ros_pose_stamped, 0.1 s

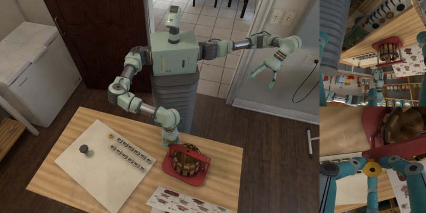R 537 -79 235, 0 0 -100, 98 21 0, 24, tips 0 -20 146, 18 10 146, -18 10 146. L 257 467 362, 22 -54 -82, 65 71 -29, 142, tips 0 82 147, 71 -41 147, -71 -41 147. Base. Camera 1045 -133 1279, -58 1 -81, 8 100 -4
right_pose: {position: {x: 0.5371, y: -0.0789, z: 0.2352}, orientation: {x: 0.628, y: 0.778, z: 0.001, w: 0.001}}
right_gripper: {position: 0.0245}
right_thumb: {thumb_x: 0.0000, thumb_y: -0.0203, thumb_z: 0.1460}
right_index: {index_x: 0.0177, index_y: 0.0099, index_z: 0.1457}
right_middle: {middle_x: -0.0177, middle_y: 0.0097, middle_z: 0.1458}
left_pose: {position: {x: 0.2569, y: 0.4675, z: 0.3624}, orientation: {x: 0.308, y: 0.902, z: -0.229, w: 0.199}}
left_gripper: {position: 0.1421}
left_thumb: {thumb_x: 0.0000, thumb_y: 0.0820, thumb_z: 0.1466}
left_index: {index_x: 0.0711, index_y: -0.0410, index_z: 0.1465}
left_middle: {middle_x: -0.0711, middle_y: -0.0410, middle_z: 0.1465}
base: {forward: 0.0000, left: 0.0000, turn_left: 0.000}

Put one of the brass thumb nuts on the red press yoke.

right_pose: {position: {x: 0.5371, y: -0.0781, z: 0.2289}, orientation: {x: 0.628, y: 0.778, z: 0.001, w: 0.002}}
right_gripper: {position: 0.0098}
right_thumb: {thumb_x: 0.0000, thumb_y: -0.0037, thumb_z: 0.1378}
right_index: {index_x: -0.0002, index_y: -0.0028, index_z: 0.1356}
right_middle: {middle_x: 0.0007, middle_y: -0.0036, middle_z: 0.1348}
left_pose: {position: {x: 0.2568, y: 0.4673, z: 0.3625}, orientation: {x: 0.308, y: 0.902, z: -0.229, w: 0.199}}
